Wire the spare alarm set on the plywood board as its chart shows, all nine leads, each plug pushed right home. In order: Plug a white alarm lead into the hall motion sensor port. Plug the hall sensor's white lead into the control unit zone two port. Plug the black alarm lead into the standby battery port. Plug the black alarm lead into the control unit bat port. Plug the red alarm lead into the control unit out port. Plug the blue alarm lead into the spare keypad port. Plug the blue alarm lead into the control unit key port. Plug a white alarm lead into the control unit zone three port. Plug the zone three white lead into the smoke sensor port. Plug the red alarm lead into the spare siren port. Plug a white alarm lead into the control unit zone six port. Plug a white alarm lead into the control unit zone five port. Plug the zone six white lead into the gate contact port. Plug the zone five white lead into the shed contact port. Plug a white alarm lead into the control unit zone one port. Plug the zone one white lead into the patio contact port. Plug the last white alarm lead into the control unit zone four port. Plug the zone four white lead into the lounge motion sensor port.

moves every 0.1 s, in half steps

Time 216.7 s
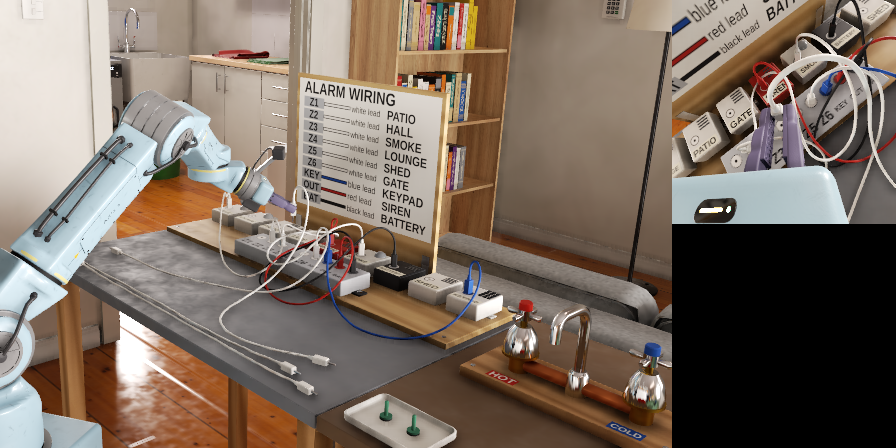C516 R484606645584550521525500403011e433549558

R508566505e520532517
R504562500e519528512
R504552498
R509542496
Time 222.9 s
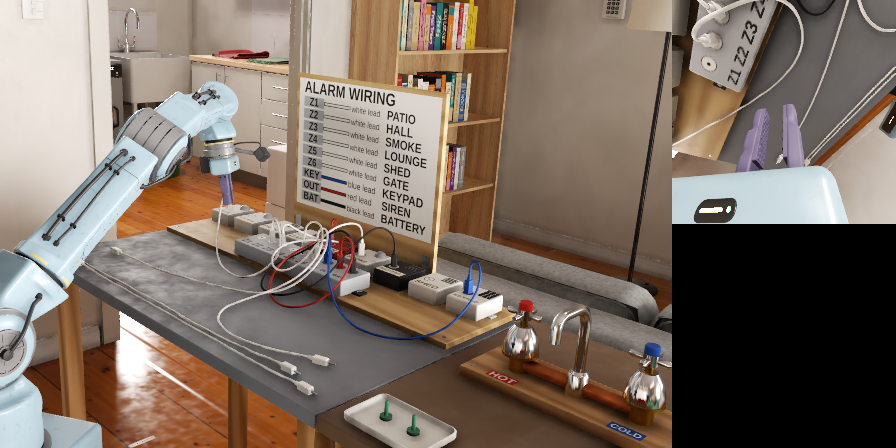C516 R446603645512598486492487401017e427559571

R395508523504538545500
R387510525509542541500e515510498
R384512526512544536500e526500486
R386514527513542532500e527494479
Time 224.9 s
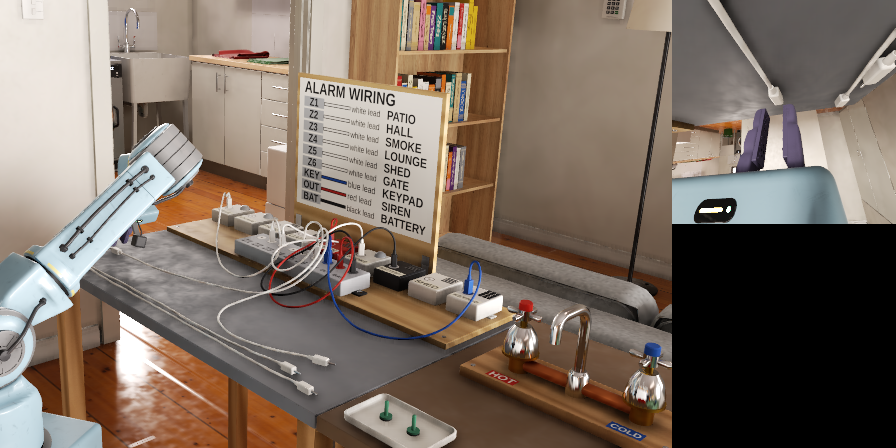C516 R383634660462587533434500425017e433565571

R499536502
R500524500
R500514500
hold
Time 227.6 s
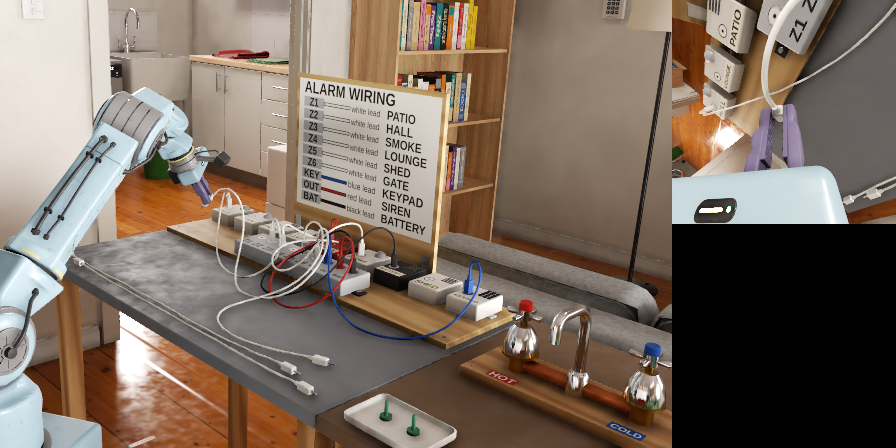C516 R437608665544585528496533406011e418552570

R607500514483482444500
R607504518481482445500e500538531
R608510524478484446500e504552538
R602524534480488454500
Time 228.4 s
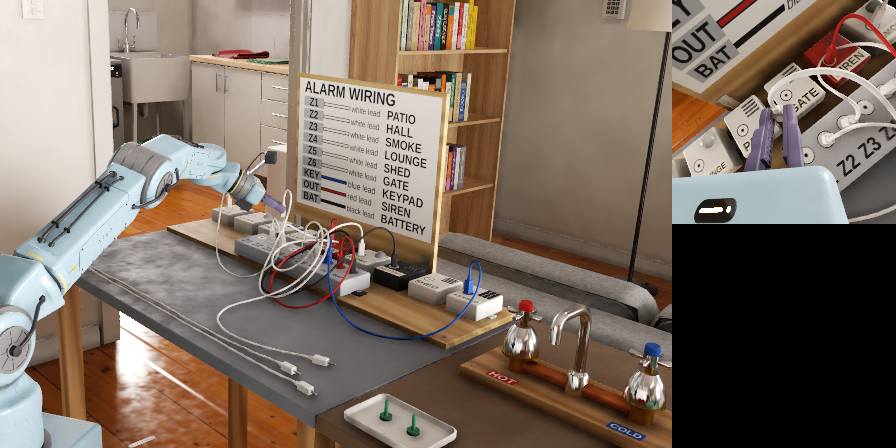C516 R477614676583552521525500403011e418577586

hold
R500500500501500498500
hold
R506504502
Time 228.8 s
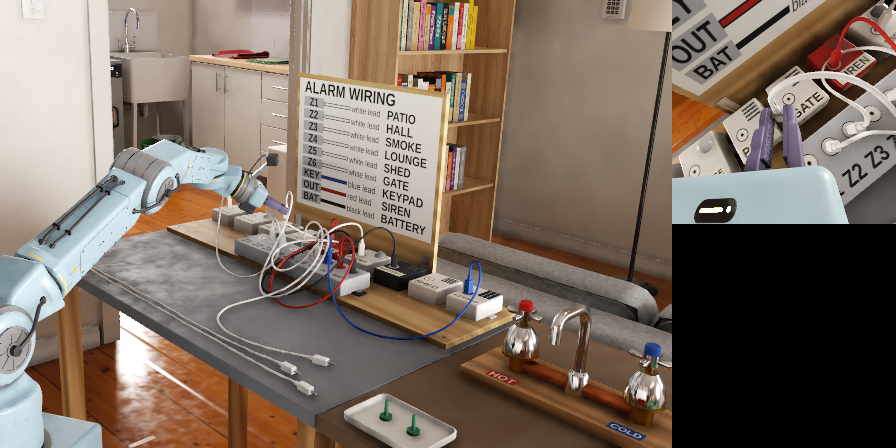C516 R477615677584550522525500403011e418578587

R529502502
R550508503
R547516504
R530522505
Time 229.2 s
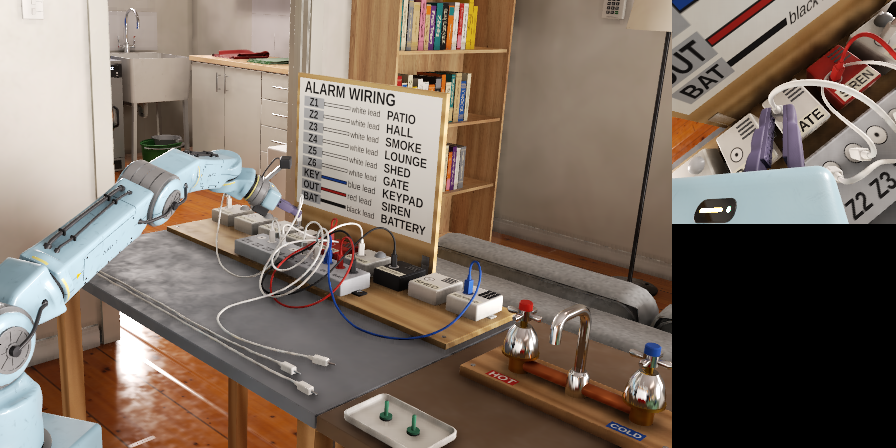C516 R486617678584550522525500403011e421585588

R514522504
R504522500
R500516500
R500514500
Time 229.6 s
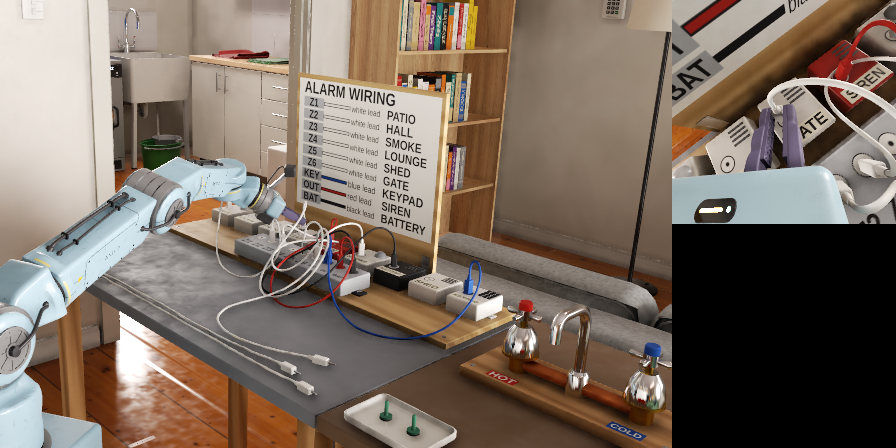C516 R487621678584550522525500403011e422588589

R500514500
R502516501
R502516501
R502514501
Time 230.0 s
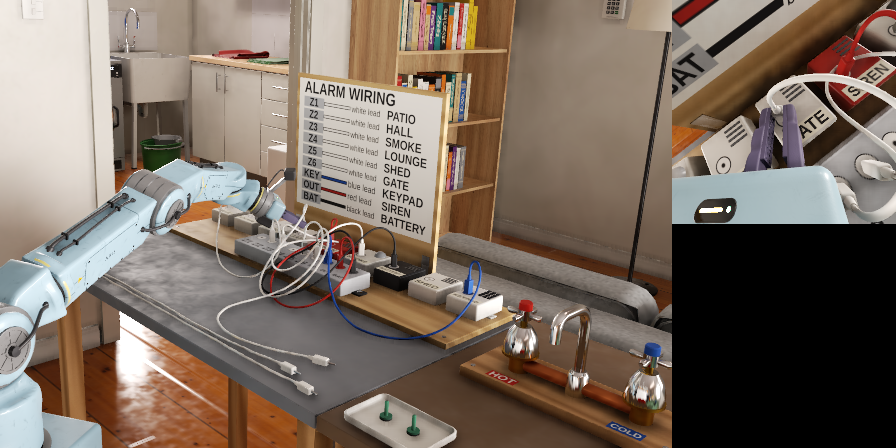C516 R487623678584550522525500403011e422588589

R502514501
hold
hold
R502520501
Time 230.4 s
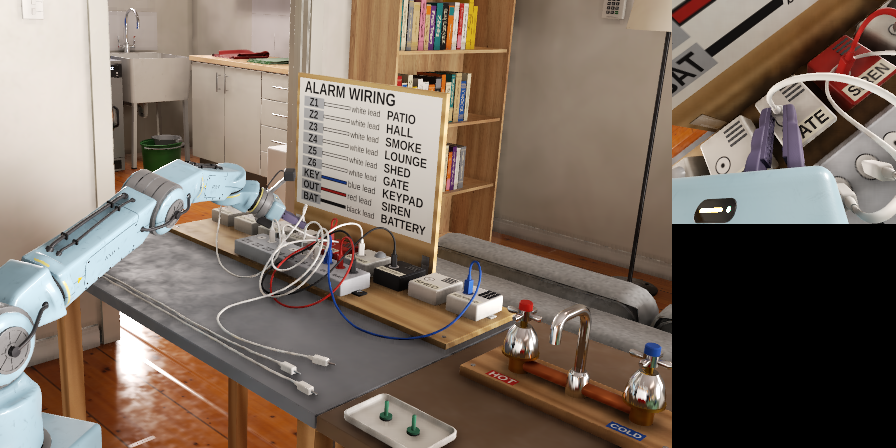C516 R487623678584549522525500403011e422588589

R502528501
R502536501
R502538501
R502536501
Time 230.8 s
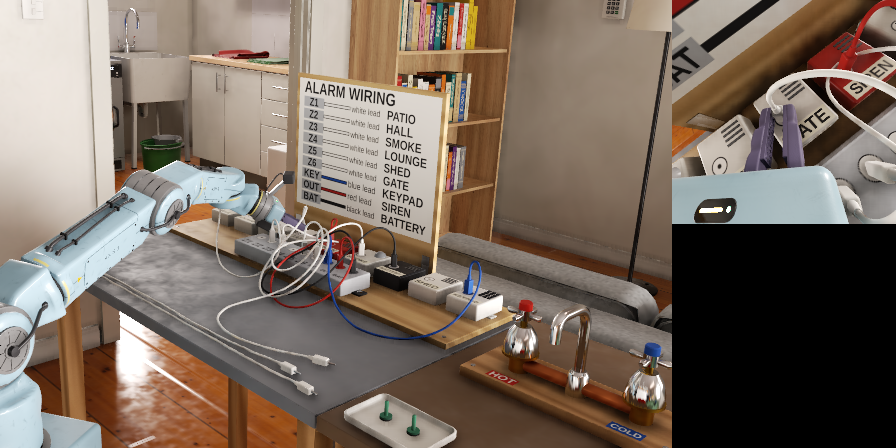C516 R487625678585548523525501403011e422588589

R502534501
R502524501
R502514501
R502506501
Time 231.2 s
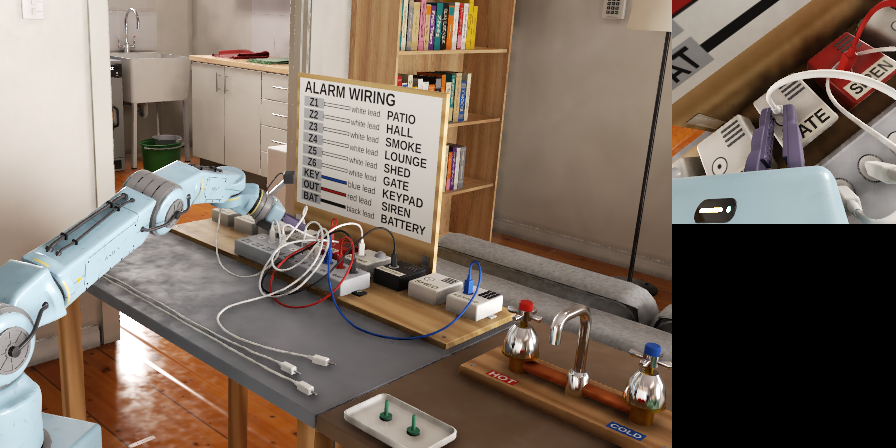C516 R487625678584549522525500403011e422588589

R502502501
R500500500
hold
hold
R500500500500500500510
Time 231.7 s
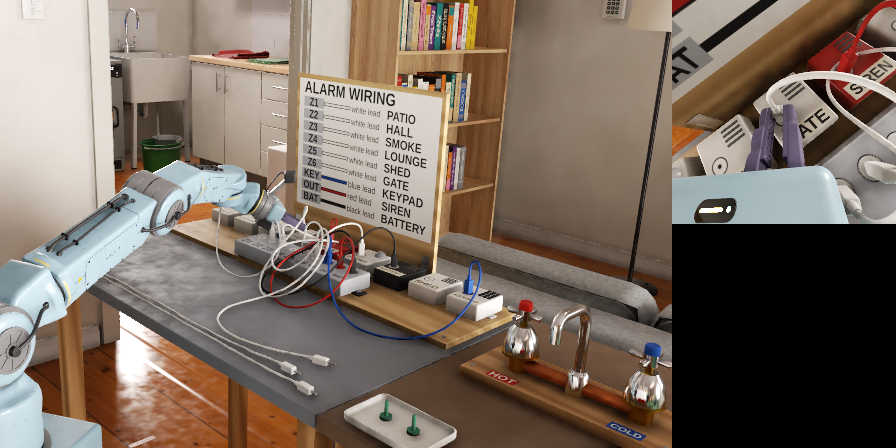C516 R487625678584550522525500403011e422589589

R500500500500500500506
hold
hold
R497500498
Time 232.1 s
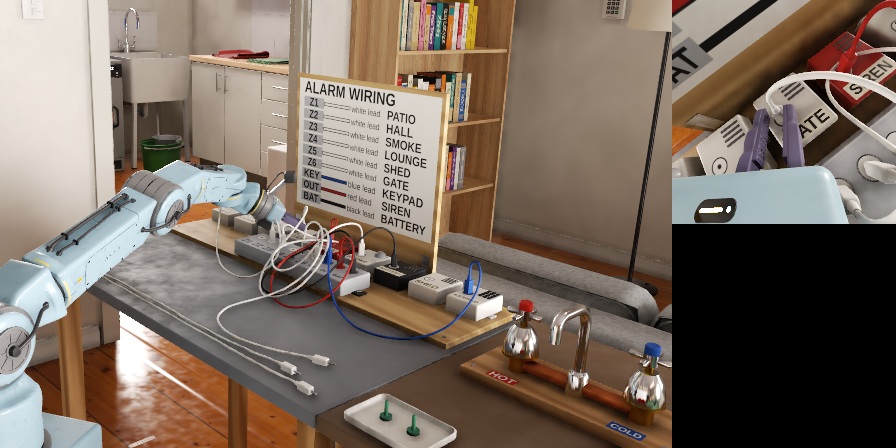C516 R487625678584550522525500403017e422589589

R492498495
R484492492
R475482491e498466489
R466468490e494458487
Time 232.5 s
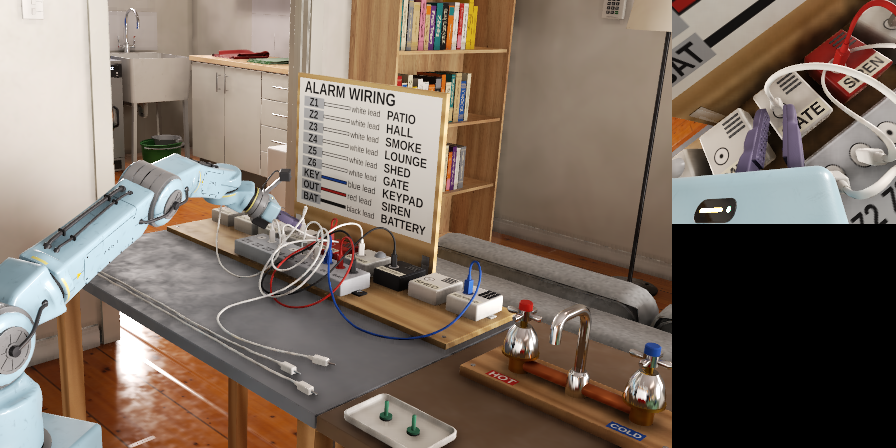C516 R484623677584550522525500403017e422583587

R466452490
R465438487502502501500
R466430479507506504500
R475436458520516510500
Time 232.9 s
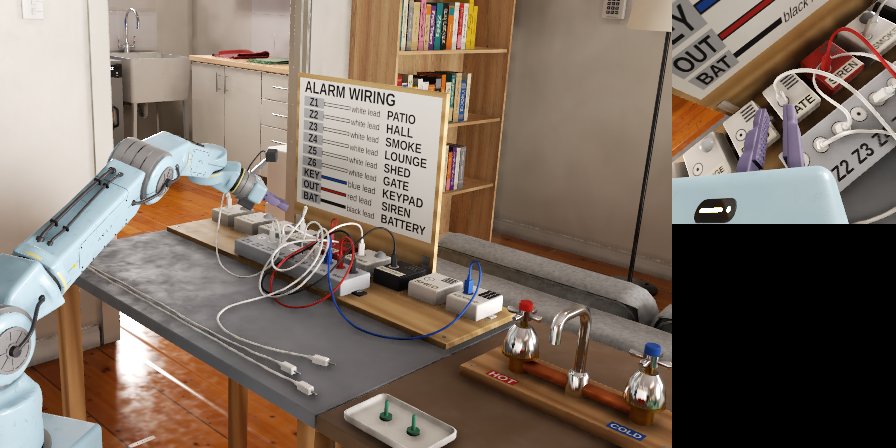C516 R476610673584550522524502403017e418571583

R492456431536530518500
R506478416546538525500
R512492410550542525500e529432433
R514500411550544522500e527442435
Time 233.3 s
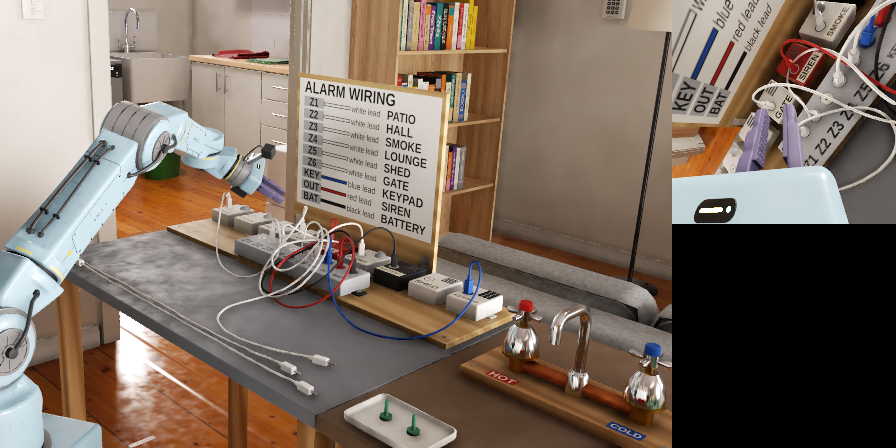C516 R476603657580557518496535406017e421554570

R515504413548546521500e523450438
R516506415547548523500
R518506416548550521500
R517506418546550520500
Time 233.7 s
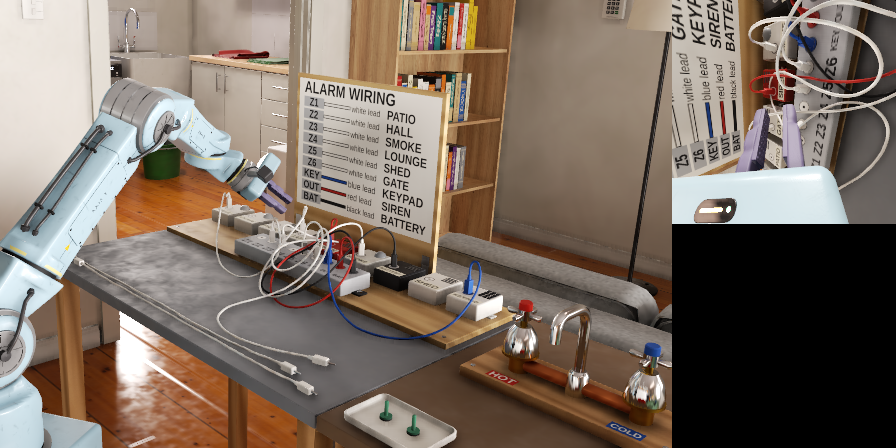C516 R479604638576564512459562433017e425544556

R514506419545550519500
R515504420544552516500
R515504420542554515500
R515504420541554514500e509476449
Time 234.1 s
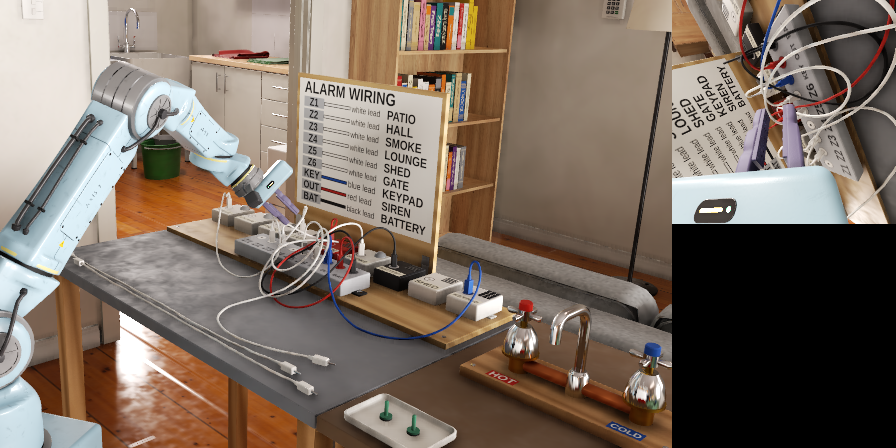C516 R482605620571570506433570478017e426536545

R517504421541556514500
R518504424539556513500
R516504423539556510500
R517504421539558510500
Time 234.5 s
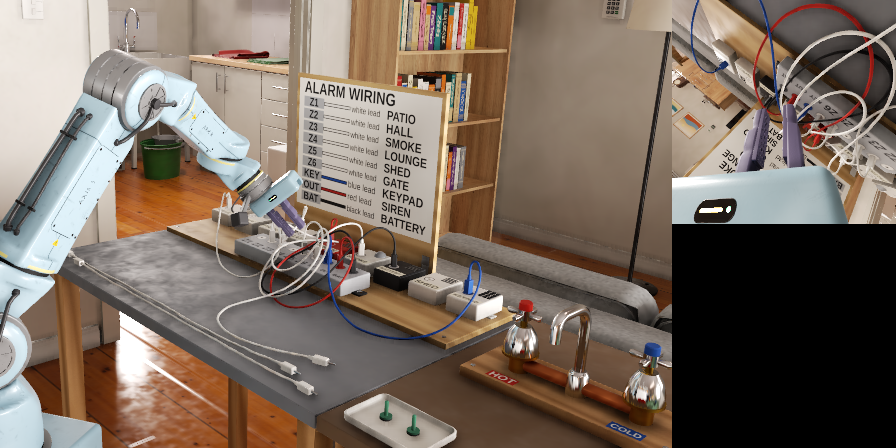C516 R486606603565576499428563529017e427531534

R517504421538558508500
R516504423536558506500
R516504423535560505500e499486461
R520508420533562504500
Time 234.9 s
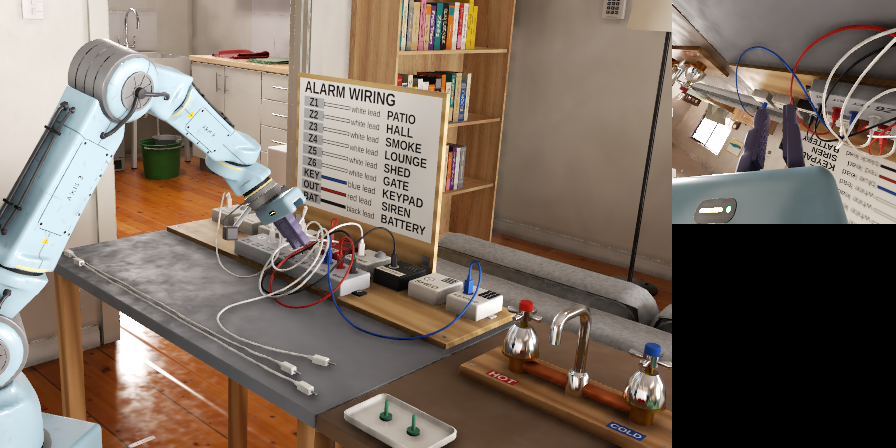C516 R490607586560580492449545574017e426527525

R521510419533560504500
R519512417531560503500
R520514413529562502500
R521524411528562501500
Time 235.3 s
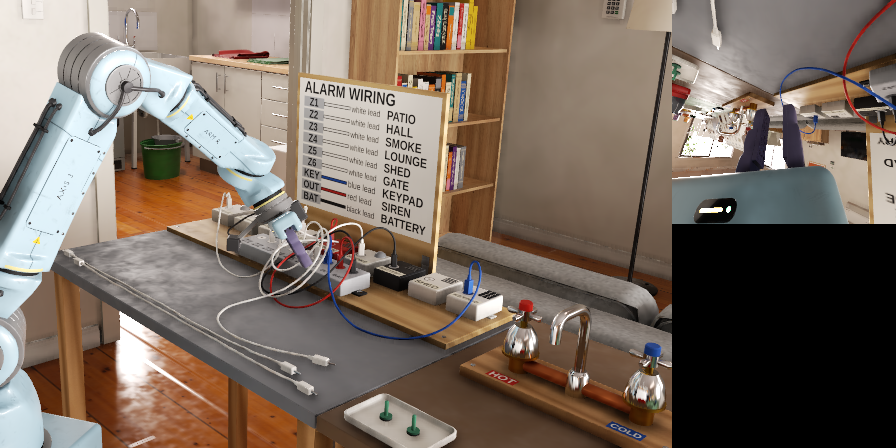C516 R494609567553584486489523597017e424525518

R521532407527562498500
R522544410524558496500
R520554416518548497500e523508479
R516554430515538498500
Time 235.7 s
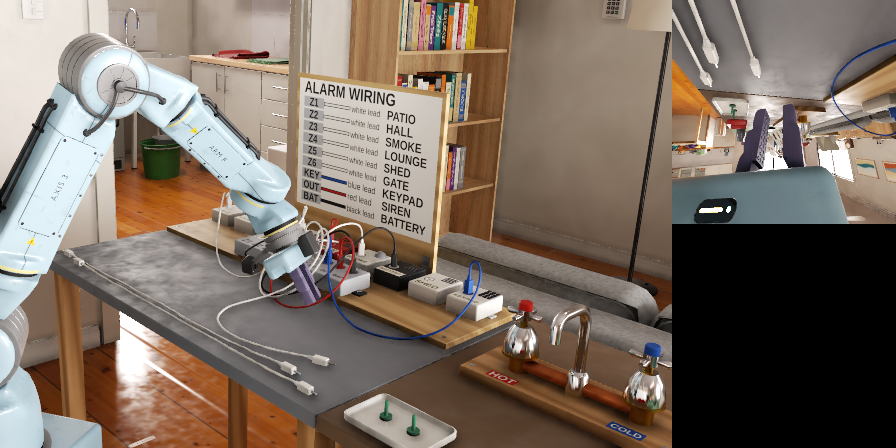C516 R499619548547586480531505595017e427525513

R511542445511526498500
R506526468506516499500
hold
hold
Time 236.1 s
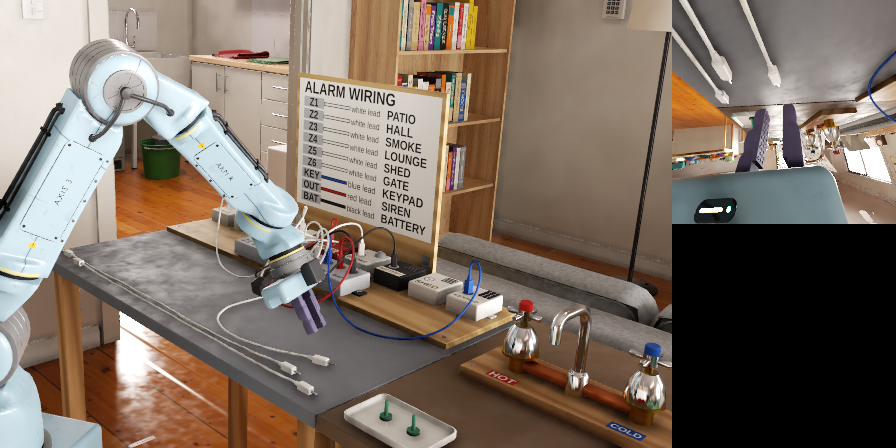C516 R500625540545587478544500590017e430527512

hold
R500500500
R500502500
R503514499500502500500
R506530499
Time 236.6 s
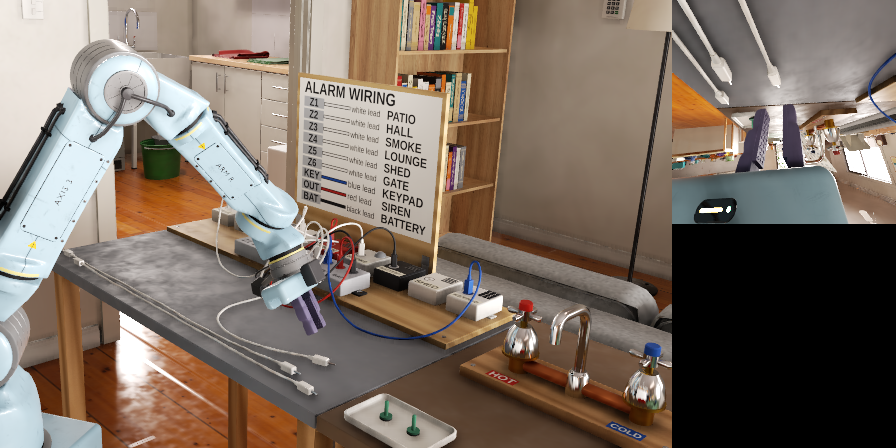C516 R500626540545587478545500589017e430527513

R507542497500502500500
R507546497500502500500
R506542499
R501534498
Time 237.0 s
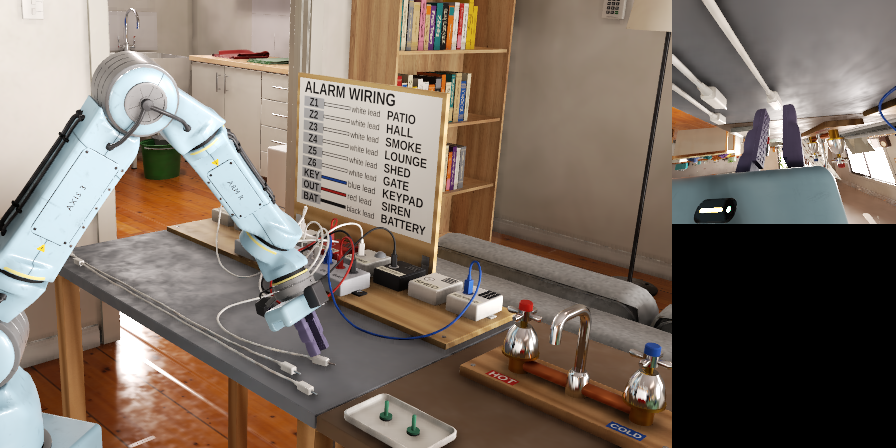C516 R502635539544587477546500589017e436531515

R498524499
R500516500
hold
hold
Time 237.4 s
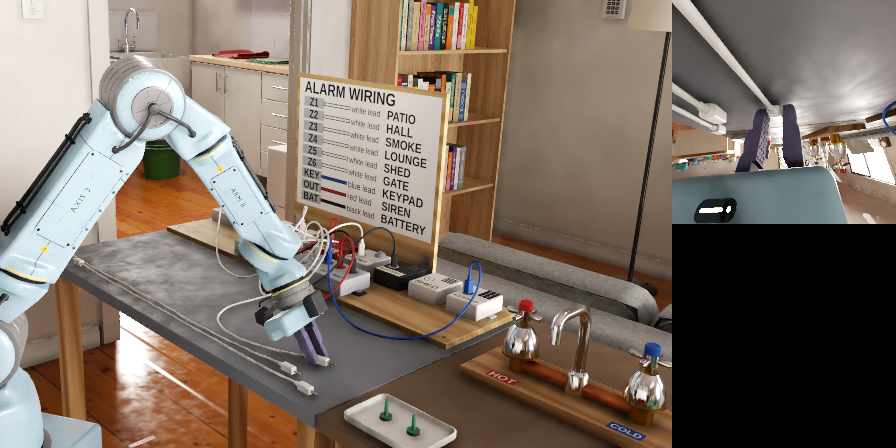C516 R502638539544587477546500589017e438532517

R500504500500500500491
R500502500500500500491
R500502500502500501484
hold
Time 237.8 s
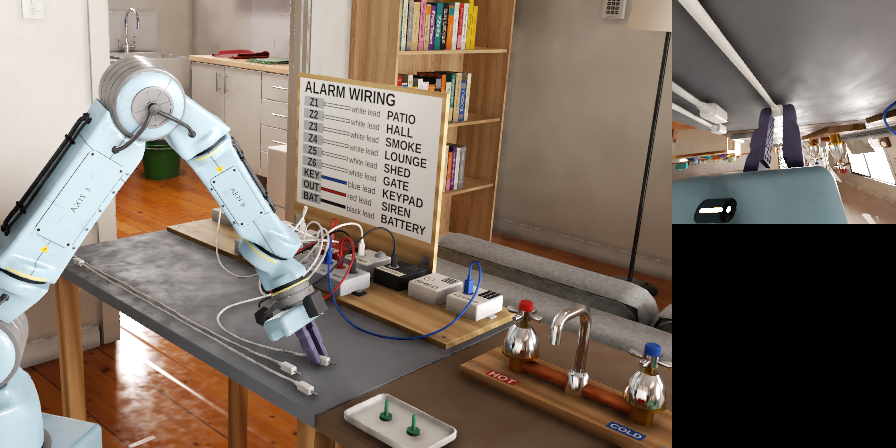C516 R501638539544587477546500589011e438532517

hold
R502482501
R502460504502502501500
R506438506507506500500e477480473
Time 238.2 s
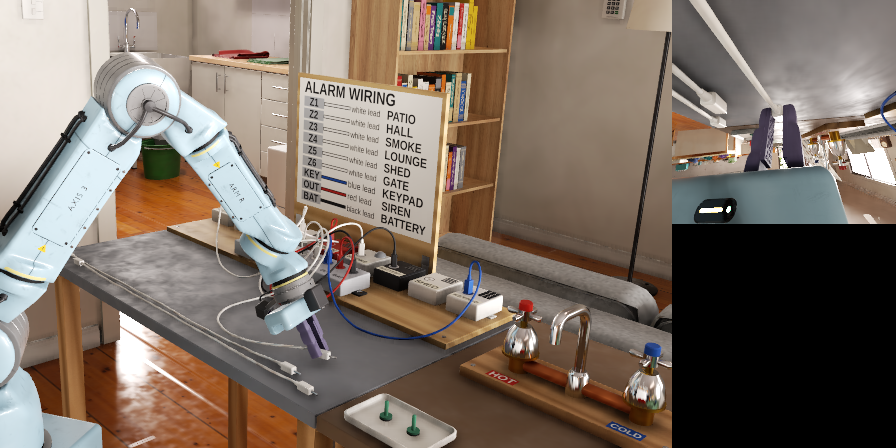C516 R502634539544587477546500589011e435530515

R511430512513508501500
R519426519522512502500
R525424528528516504500
R532424532533520504500
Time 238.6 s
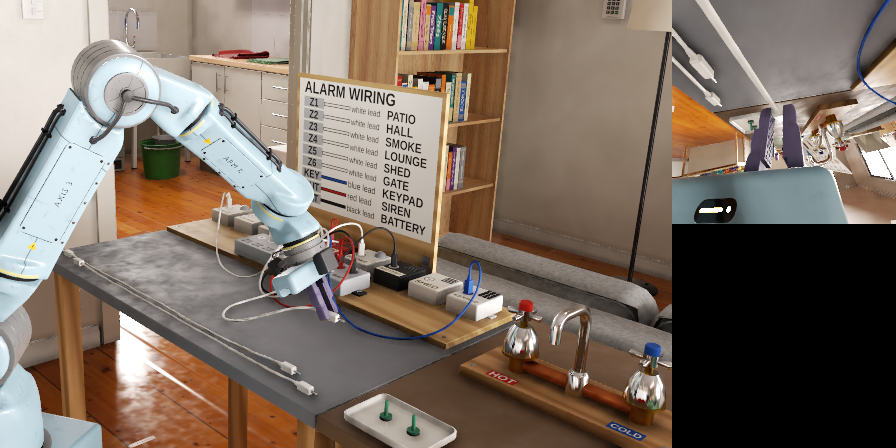C516 R506618544541590487555487583011e431527509

R536426537539524506500
R539438544543526511500
R544452547545528512500e537518476
R547466549546528513500
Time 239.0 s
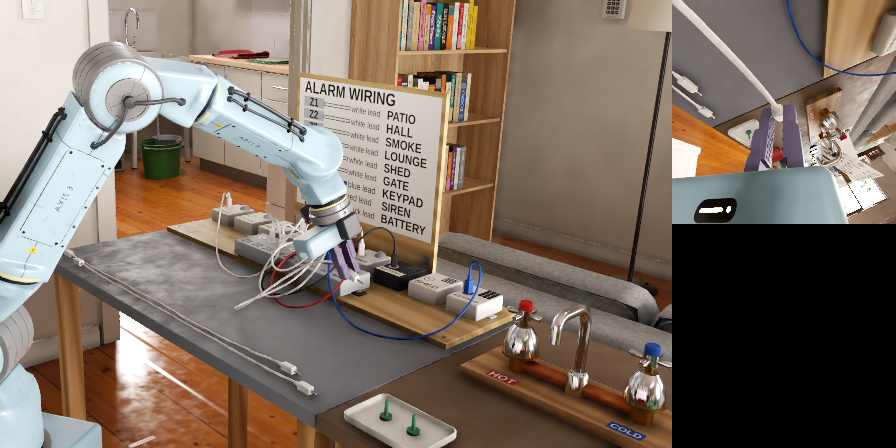C516 R514604553534594508571469563011e434528504

R548474547545528515500
R547484549545528519500
R549490550544530521500
R549494550544528521500
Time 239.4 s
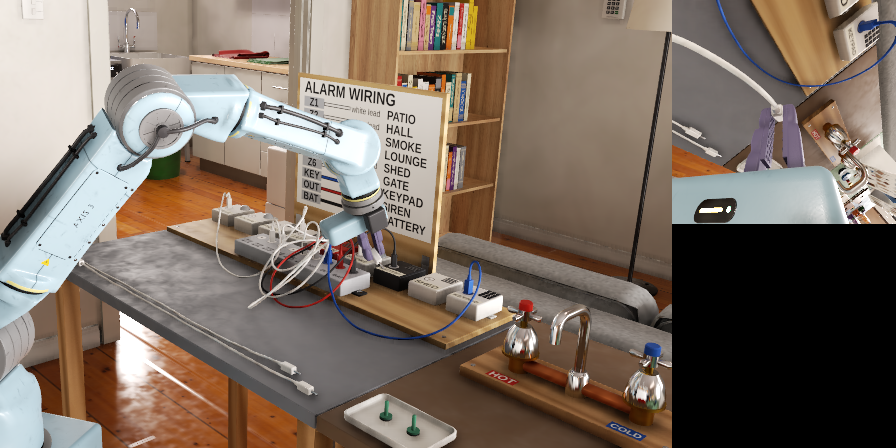C516 R524600563526591532587464534011e445535502

R547498553543526522500
R548500552543526525500
R547500556542524527500e562562499
R550500560544522528500
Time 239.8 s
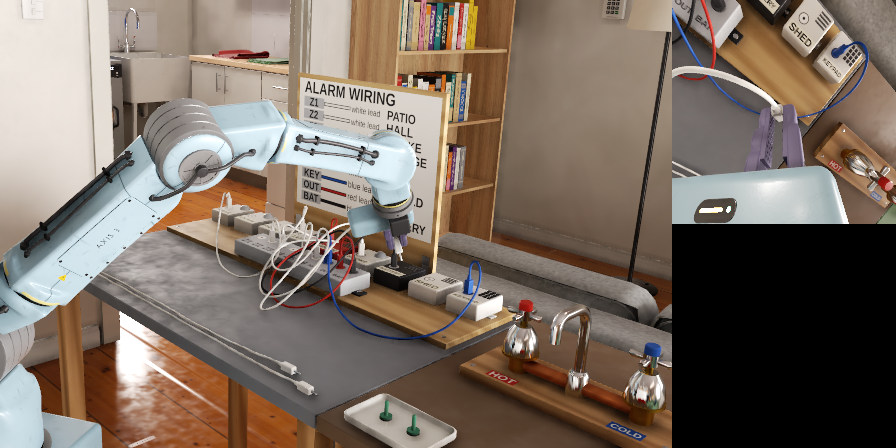C516 R535599575518581556597475505011e458547502

R552502567544520528500
R553506577545516522500
R553508581546512517500
R543508570540506511500
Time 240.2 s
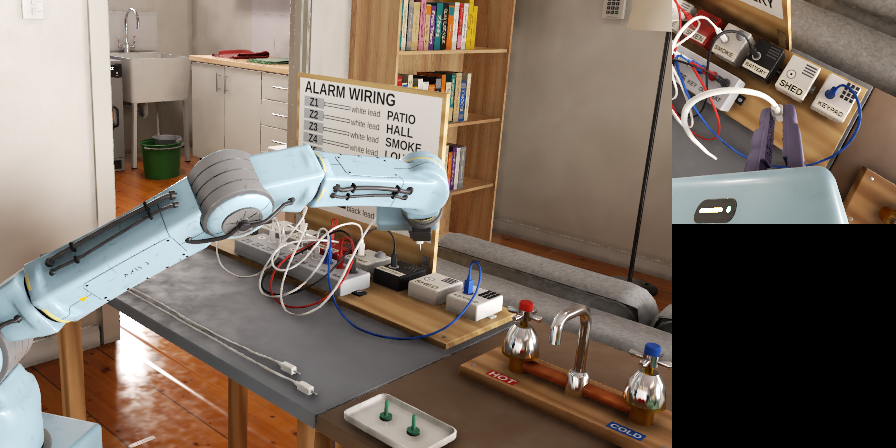C516 R546599591513561578599494488011e471564507

R529506552531504508500
R516504527517502504500
R504504509
hold
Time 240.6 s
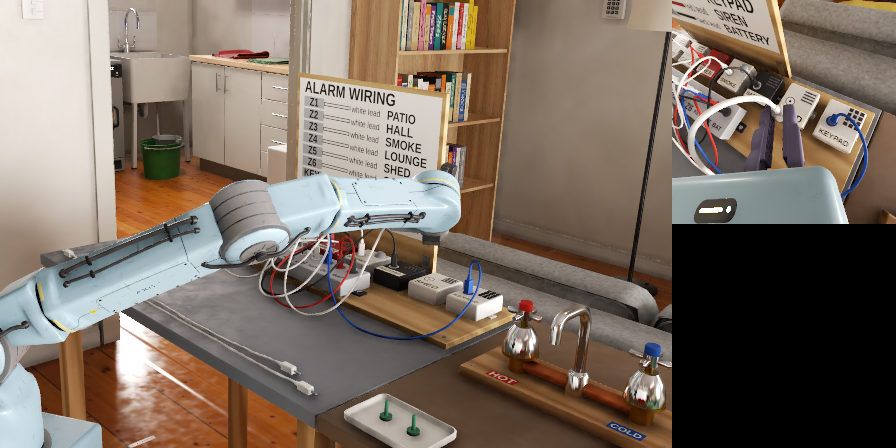C516 R550600598513550586599500486011e475573510

hold
hold
hold
R499500502
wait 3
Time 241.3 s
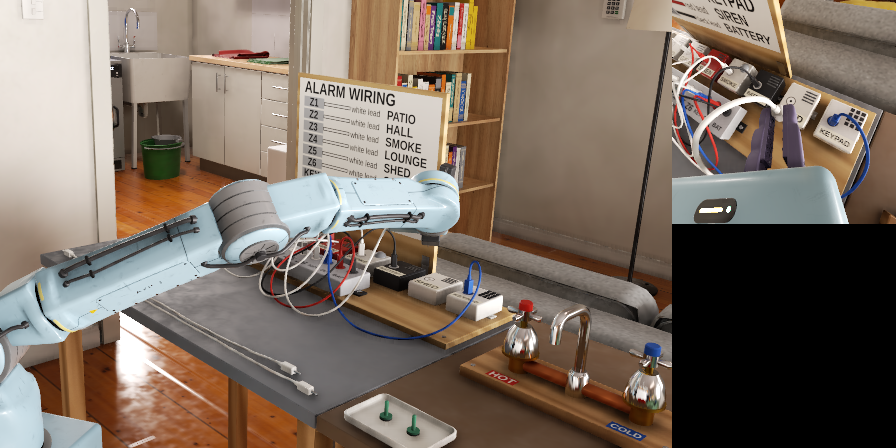C516 R550600598513550586599500486011e475573510

R507502533
R514508564
R513526572
R512536555
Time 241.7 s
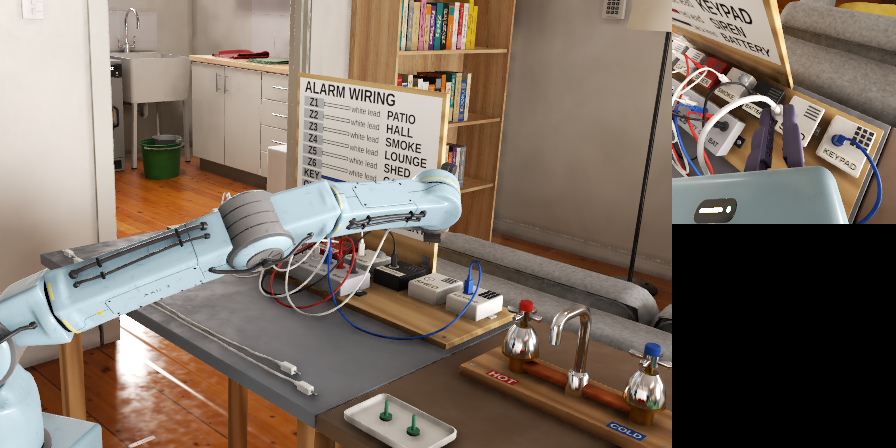C516 R552602608512550586599500486011e476581523

R509552534
R505562515
R502558501
R500554500
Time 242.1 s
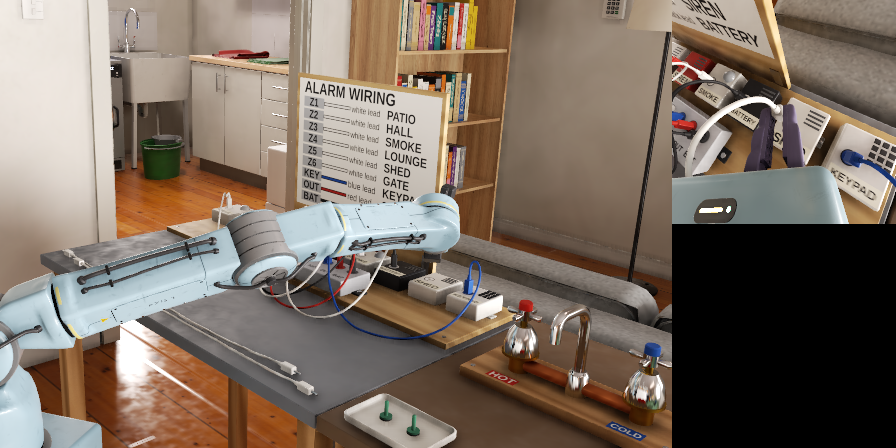C516 R554615613513550586599500486011e477588527

R500538500
R501524498
R500516500
R500516500e503510492
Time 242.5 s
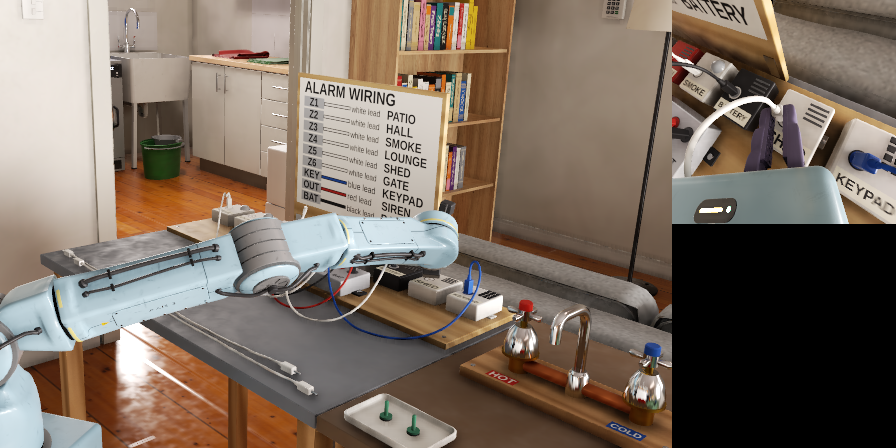C516 R554621613513550586599500486011e478590525

R500514500e504512490
R500514500
R499514502
R499514502
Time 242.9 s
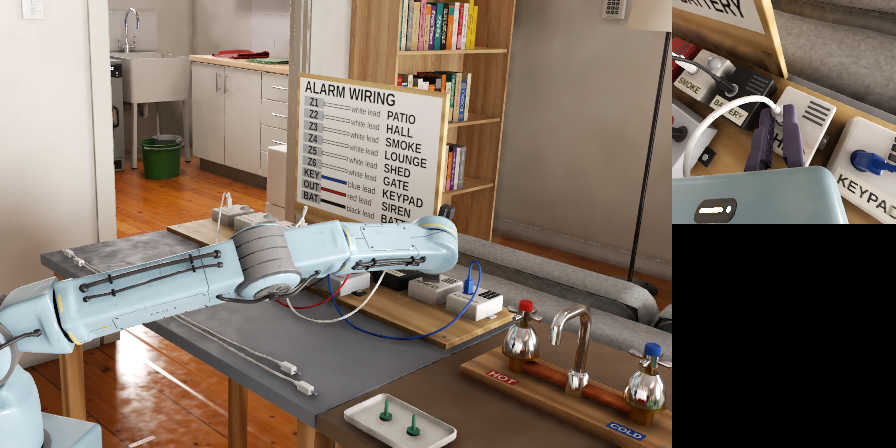C516 R554623613513550586599499486011e479592524

hold
R499508502
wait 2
R499516502
R499526502
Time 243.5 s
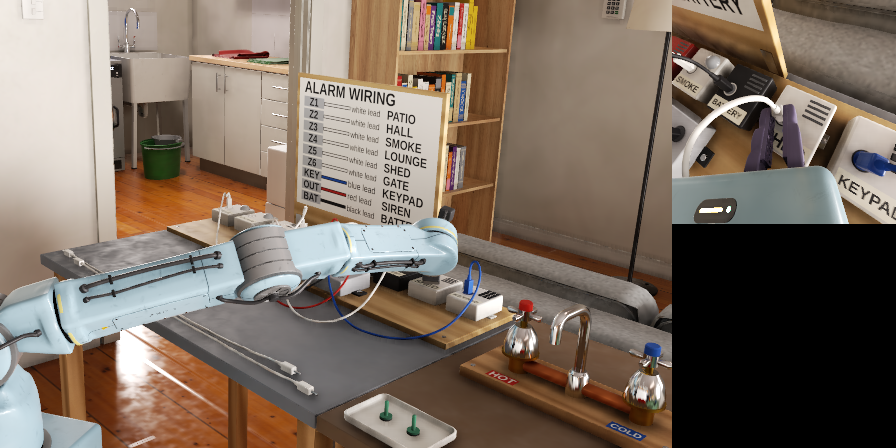C516 R554623613513549586599499485011e479592524

R499532502
R499538502
R499532502
R499530502
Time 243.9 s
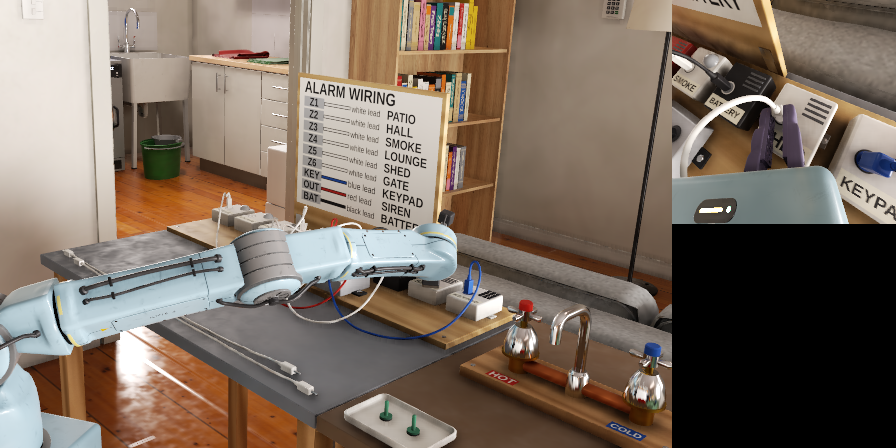C516 R554625613513548587599499485011e480593523

R498520503
R498510503
R498502503
R499498502
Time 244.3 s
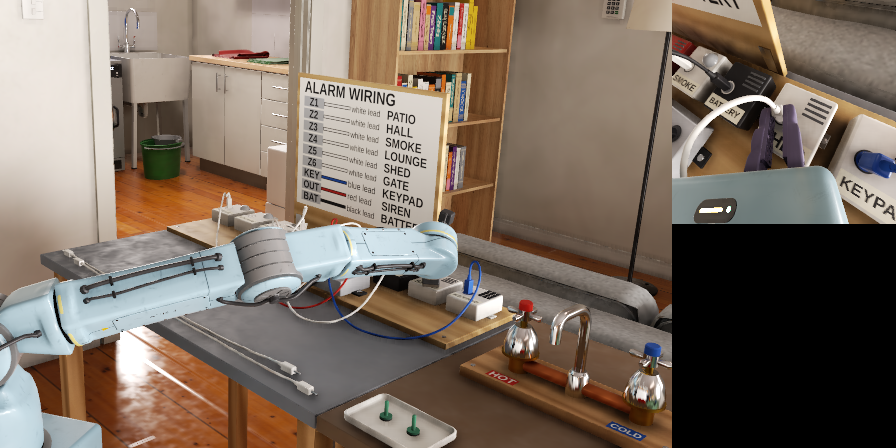C516 R554625613513549586599500485011e479593524

R499496502
hold
hold
R497496501502500501510
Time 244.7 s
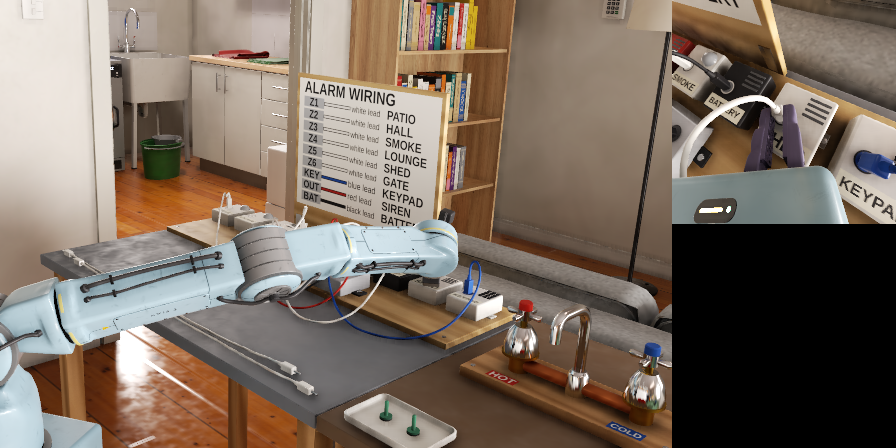C516 R554625613513550585599500486011e479593524

R497496501502500501506
hold
hold
R499498497
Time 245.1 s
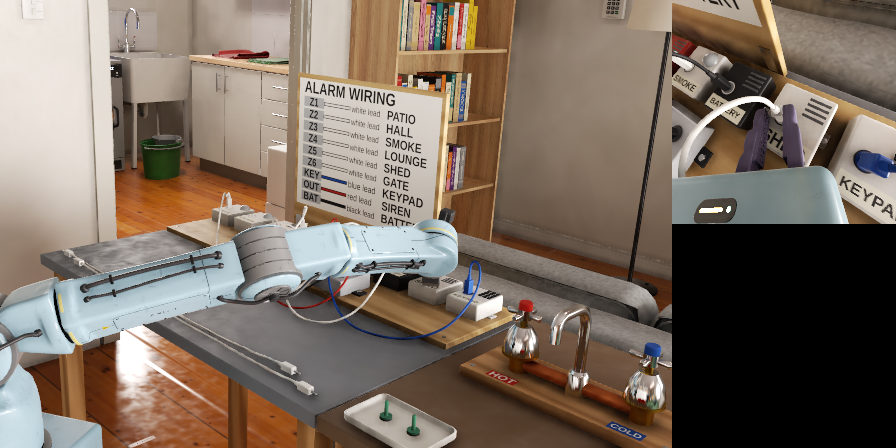C516 R554624613513550586599500485017e479592524

R501496491
R500490481
R498482470
R495470466
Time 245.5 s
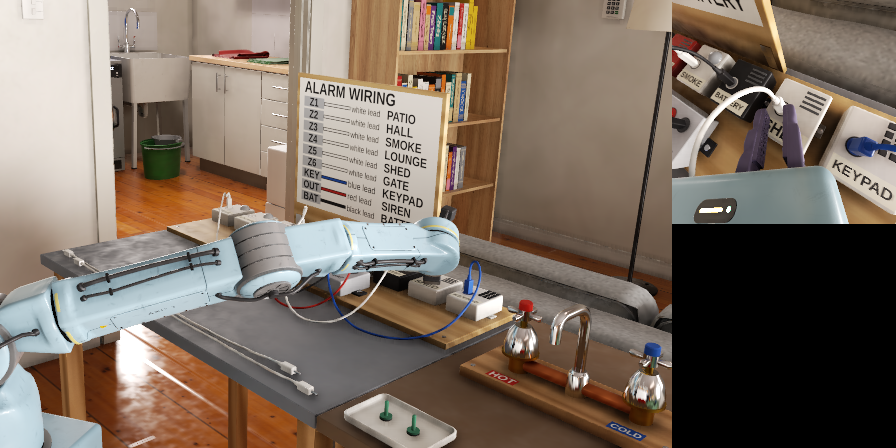C516 R553621608512550586599500486017e479590520

R495456463
R493442462498500499500
R491430461497500498500
R478434453488498492500
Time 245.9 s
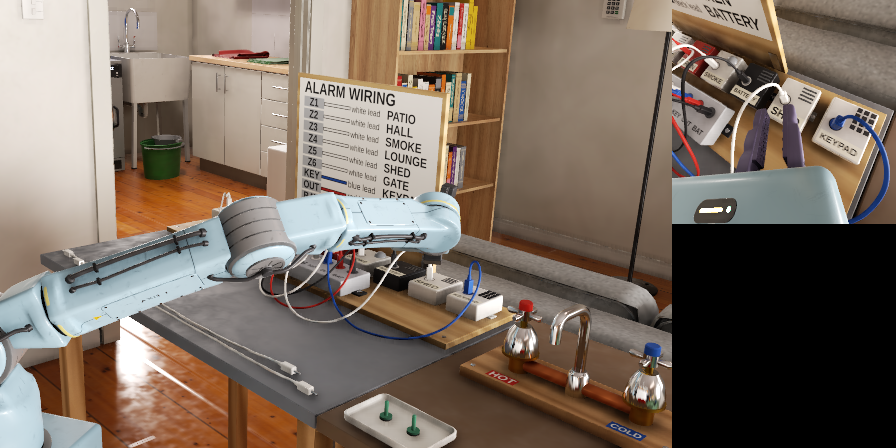C516 R552608600513551585599498486017e477579513

R457452437475494484500
R442470427462490478500
R436490429454488475500e438400460
R434502432452486474500
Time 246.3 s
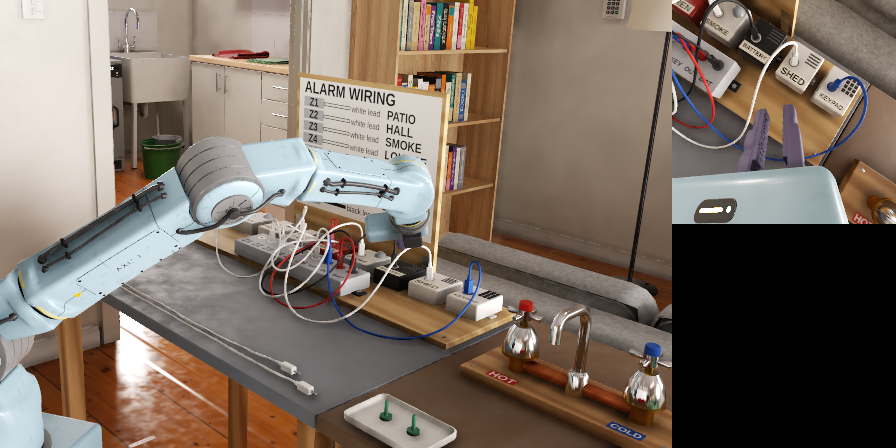C516 R539603585518571568598478497017e466557503

R434504432451484476500
R435504435450484478500
R435506435449482479500
R436506436450480482500
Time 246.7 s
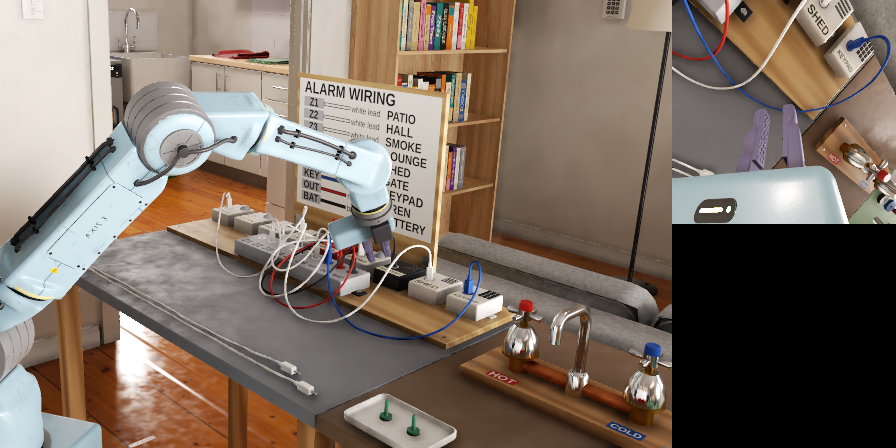C516 R525604570524587542592465520017e450540502

R438508437449480484500
R438508437449480484500
R437508439449480487500e435460516
R437512439447480490500e441466515
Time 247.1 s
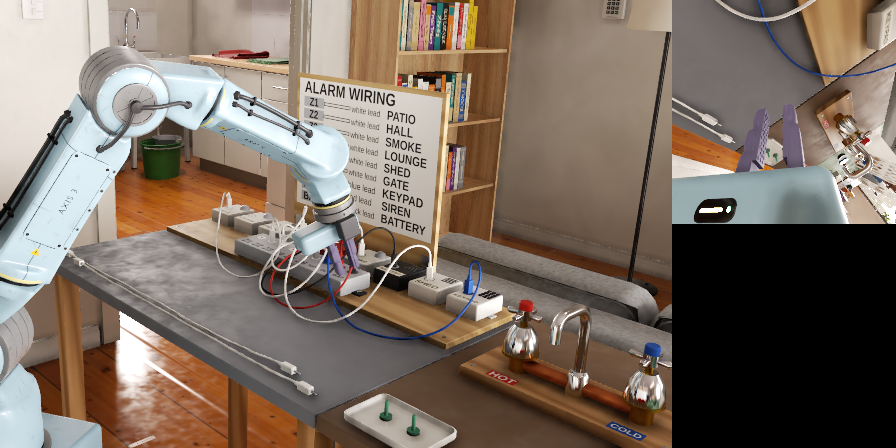C516 R511605556531594512582467546017e435529505

R436516436448480493500
R435524435447478494500
R435536435448480496500
R437552439453482499500
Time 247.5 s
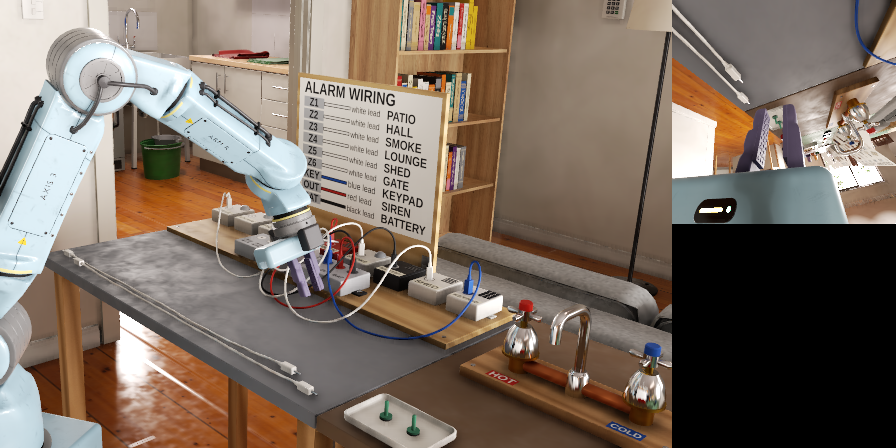C516 R497612542535592481572486568017e423523509

R446564444462486500500
R457564456472490499500
R469552471483494501500
R482534484490498501500
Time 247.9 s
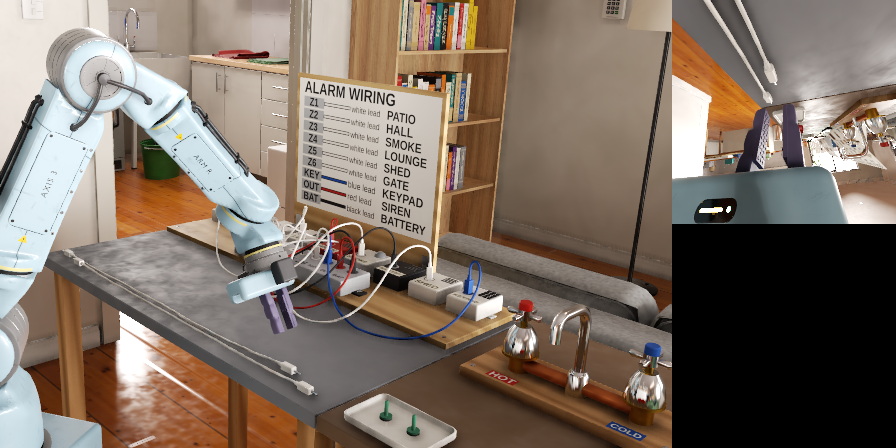C516 R488624533537587468567499574017e422523512

R493516493494500501500
hold
hold
R504514498500502500500e515508498
